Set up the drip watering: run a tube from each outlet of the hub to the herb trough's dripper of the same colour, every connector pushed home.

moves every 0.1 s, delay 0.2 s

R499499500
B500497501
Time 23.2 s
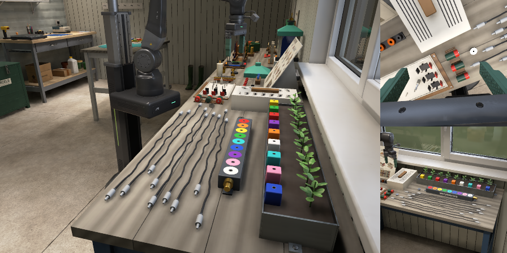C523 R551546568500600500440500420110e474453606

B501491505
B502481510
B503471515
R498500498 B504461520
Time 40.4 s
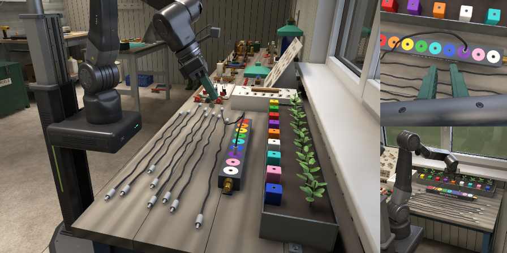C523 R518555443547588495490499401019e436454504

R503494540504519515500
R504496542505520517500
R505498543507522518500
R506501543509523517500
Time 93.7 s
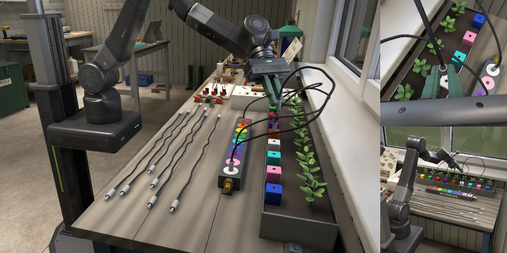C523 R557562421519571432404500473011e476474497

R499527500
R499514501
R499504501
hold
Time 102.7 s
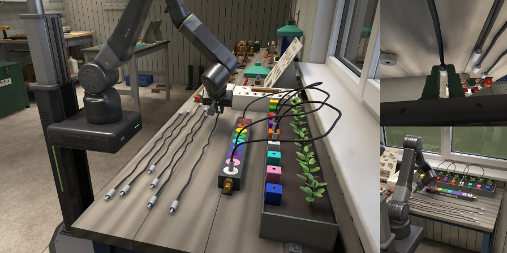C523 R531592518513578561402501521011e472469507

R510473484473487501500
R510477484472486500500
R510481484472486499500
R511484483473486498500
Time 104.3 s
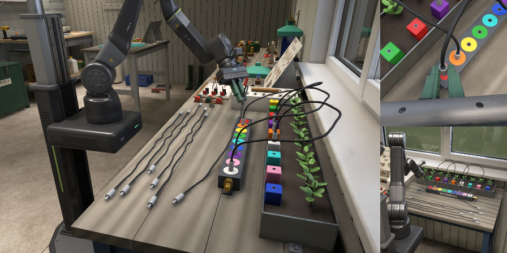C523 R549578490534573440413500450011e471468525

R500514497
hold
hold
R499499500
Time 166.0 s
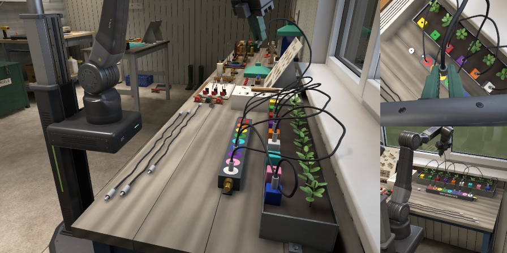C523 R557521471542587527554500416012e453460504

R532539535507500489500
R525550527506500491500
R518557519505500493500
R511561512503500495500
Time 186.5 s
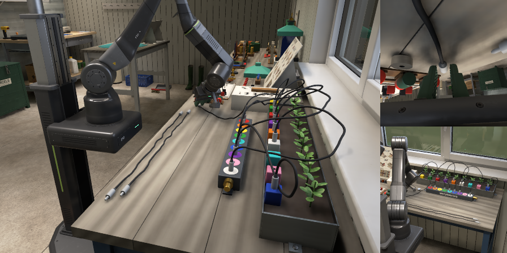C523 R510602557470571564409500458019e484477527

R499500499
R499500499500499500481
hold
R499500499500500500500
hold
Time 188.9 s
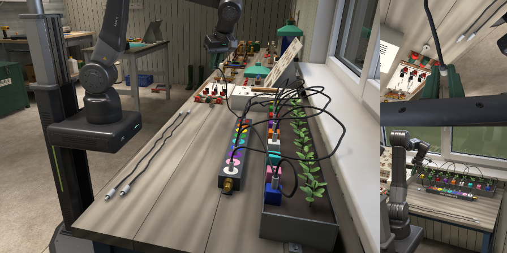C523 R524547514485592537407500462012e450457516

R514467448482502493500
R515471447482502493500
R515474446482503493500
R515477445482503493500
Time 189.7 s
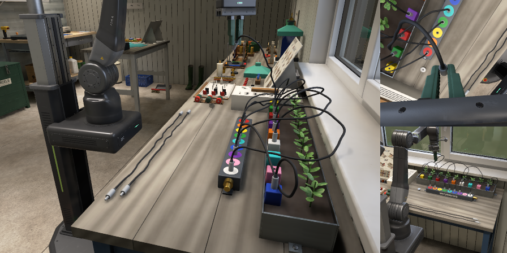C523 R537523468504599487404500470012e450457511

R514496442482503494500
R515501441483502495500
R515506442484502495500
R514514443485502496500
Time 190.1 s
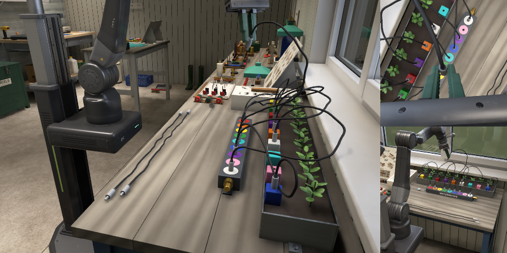C523 R542519443510592462403500474012e456460506

R513521445485502496500
R512531450486501496500
R511541457488501497500
R508550467490501497500
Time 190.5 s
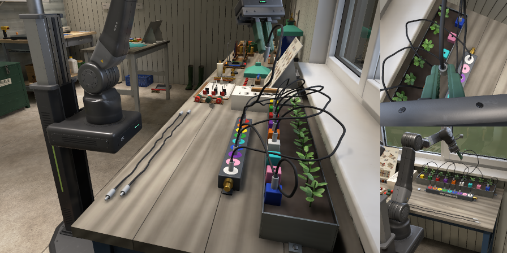C523 R548526418513581443403500478012e464466498

R506558476491501497500
R504561486494500498500
R502560492
R500553496
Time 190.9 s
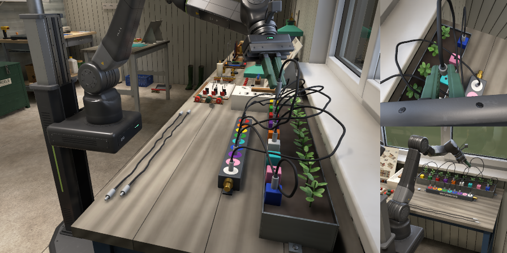C523 R551547405514572432402500480012e472473491

R499545499
R499535501
R499526501
R499514501
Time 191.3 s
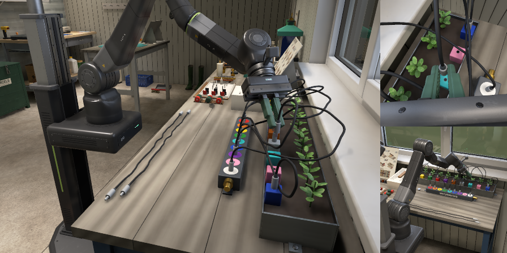C523 R551568403515571431402500479012e478480486

R499504501
hold
hold
hold
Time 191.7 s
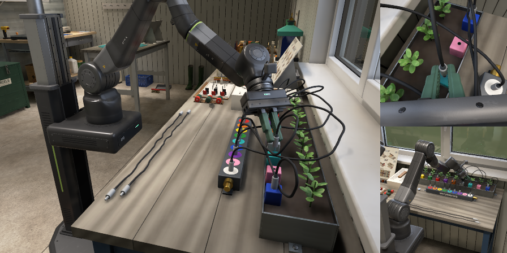C523 R551574403515571431402500479012e480481485

hold
R500499501499500500500
hold
R499499502
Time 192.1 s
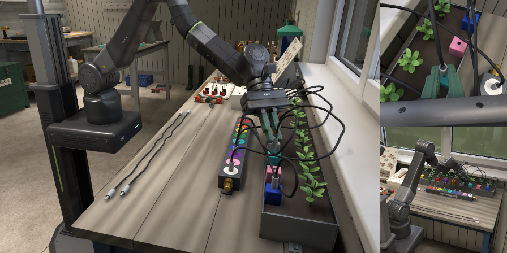C523 R551573403515571431402500479012e480481485

hold
hold
hold
R499502500
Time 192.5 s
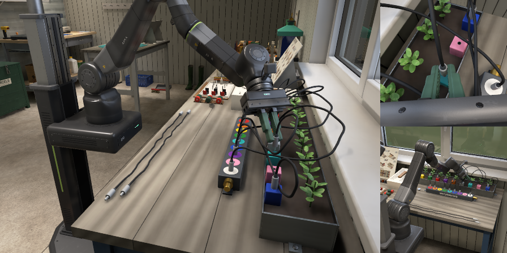C523 R551573403515571431402500479012e480481486

R499504500
R499506500
R499506501
R499508501
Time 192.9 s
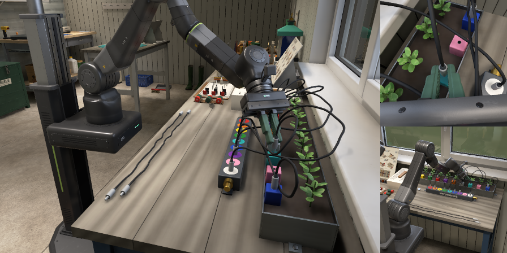C523 R551575403515571431402500479012e480482485

R499510501
R499512501
R499515501
R499519501
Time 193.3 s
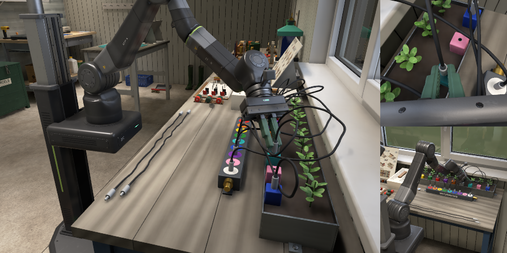C523 R552577403515569430402500479012e481483484

R499521500
R499519501
R499518501
R499512501
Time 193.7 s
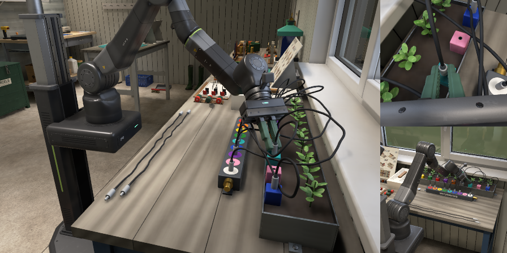C523 R552579403516568428402501479012e482484483

R499506501
R499501501
R499498501
R499497501
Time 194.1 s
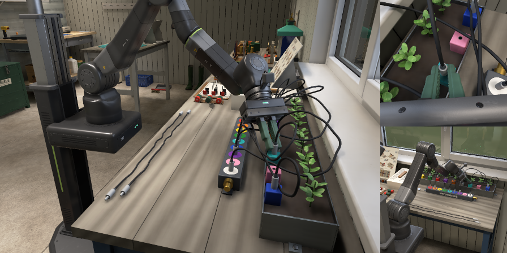C523 R552579403515569430402500479012e482484484

hold
hold
R499497501500500500510
R499497501500500500508
hold
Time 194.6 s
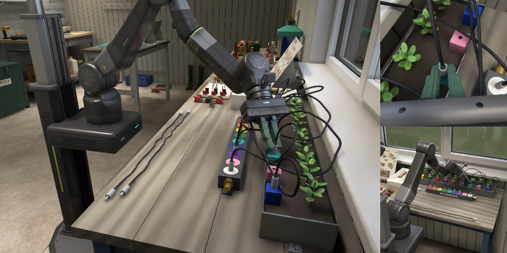C523 R552579403515571431402500479012e482484484

hold
hold
hold
R498495505
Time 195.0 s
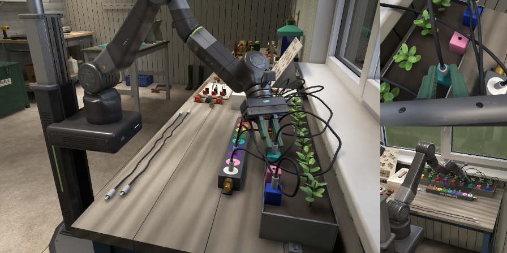C523 R552578403515571431402500479020e481483484

R496485513
R494473521
R492464527
R489457531503501500500
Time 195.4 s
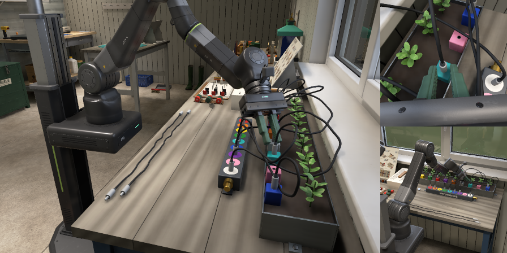C523 R550573407515571431402500479020e478479488

R486453534507503501500
R481455538512504503500
R477462542515504504500
R472471545517505503500
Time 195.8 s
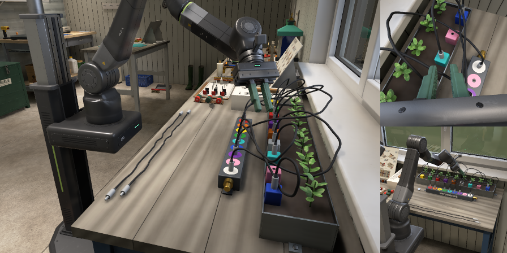C523 R545554422512577437402500482020e467468499

R469480548520506503500
R467488550522507503500
R467494551523508503500
R466499552525508503500
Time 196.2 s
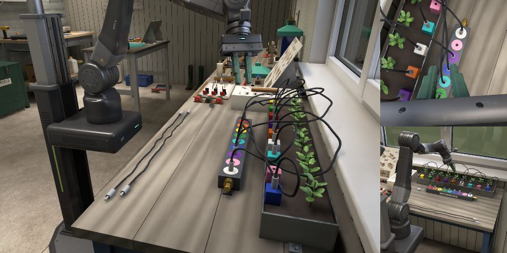C523 R533545442505591460400501490020e454460506

R466504552526508502500
R466508552526508501500
R467511553527508500500
R468514554527508500500
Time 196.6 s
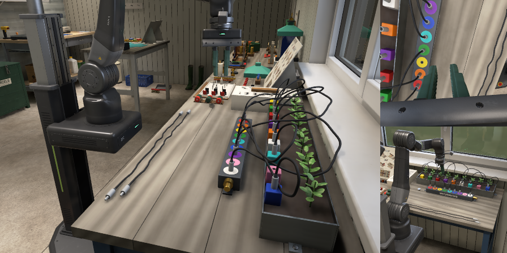C523 R520546464501600494400501502020e444455510

R470518554526508499500
R472521554526508498500
R473524554525508498500
R475528553523507497500
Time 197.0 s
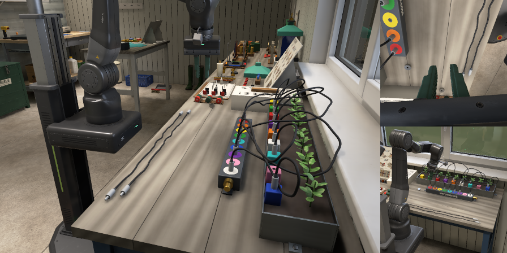C523 R508553487505595531401501513020e435453512

R477533553521507497500
R480537549519506497500
R484540545516505497500
R488541538513505497500
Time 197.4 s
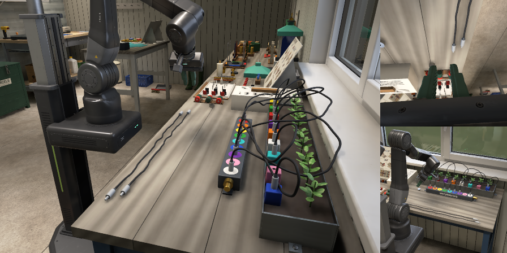C523 R498567509513581557403500522020e435453511

R492541530510504498500
R496537521507502499500
R499531515
R499522509
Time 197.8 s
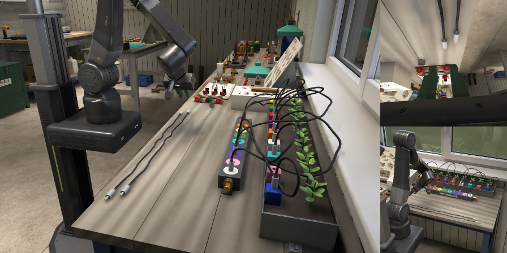C523 R495583522519571567404500527020e449458506

hold
hold
hold
R500500500
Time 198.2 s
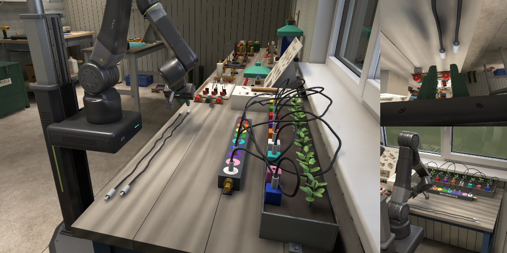C523 R495589524519571568404500527020e455460505

R500501501
R501504506
R503508512
R504512517
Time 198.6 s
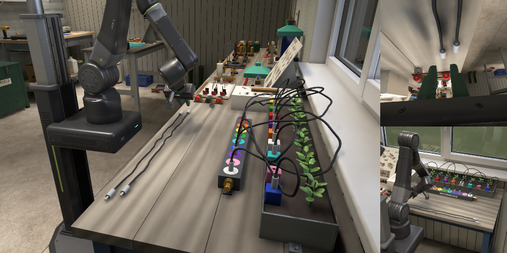C523 R496590525519571568404500528020e456461505

R505515519
R504517518
R504517516
R503515512
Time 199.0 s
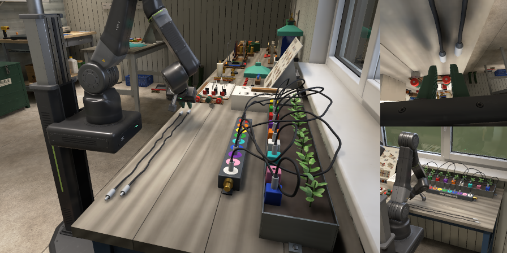C523 R498596532519571568404500527020e464464507

R502513508
R500509504
R499505501
hold
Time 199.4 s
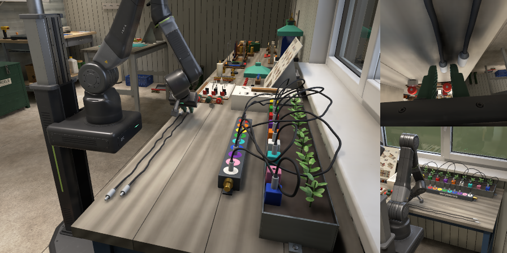C523 R499602536519571568404500527020e470468507

hold
R499500500500500500481
hold
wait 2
R499500500
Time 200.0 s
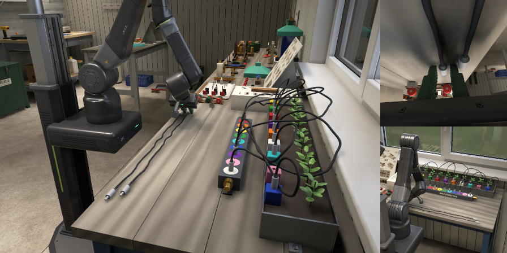C523 R499602536519571568404500527012e471468507

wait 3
R500489497
R501477492499500500500
R506468484494498501500
R512465477489495502500
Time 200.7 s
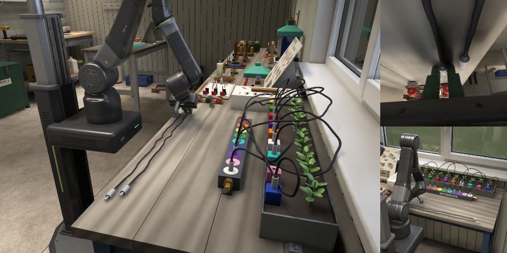C523 R500599535519571568404500527011e466465508

R518466469483491503500
R523469464477489504500
R526474463474489504500
R526479465473489502500
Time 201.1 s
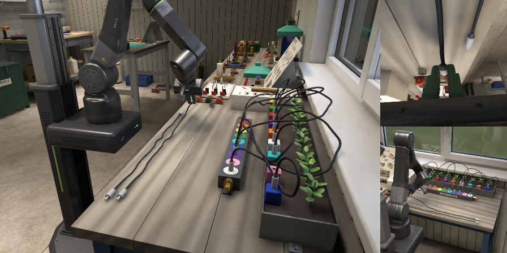C523 R505585524510583555402500518011e451458514

R524484467473488501500
R523487469473488500500
R523489471473488499500
R522491472473488498500
